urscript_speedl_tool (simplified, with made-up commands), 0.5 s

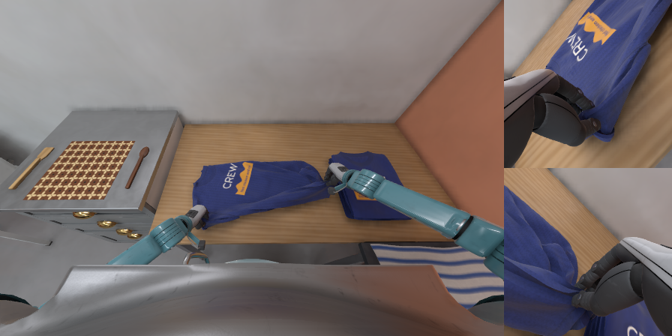R 320 611 363, 0 100 8, 0 -8 100, 0, tips 15 35 125, 22 50 126, 5 50 126. L -194 675 206, 0 100 -4, -17 -4 -98, 0, tips 17 -45 122, 22 -58 125, 4 -54 124. Base. Head 0 55. Camera 1516, 0 82 57, 100 0 0

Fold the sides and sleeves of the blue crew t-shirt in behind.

right: speedl(in_tool([0.002, -0.014, 0.001, 0.00, 0.00, 0.00]), a=5)
right: rq_move(255)
right: set_thumb([0.000, 0.000, 0.000])
right: set_index([0.000, 0.000, 0.000])
right: set_middle([0.000, 0.000, 0.000])
left: speedl(in_tool([0.010, 0.033, 0.020, -0.02, 0.00, 0.00]), a=5)
left: rq_move(255)
left: set_thumb([0.000, 0.000, 0.000])
left: set_index([0.000, 0.000, 0.000])
left: set_middle([0.000, 0.000, 0.000])
set_base([0.000, 0.000, 0.000])
set_head([0.00, 0.00])
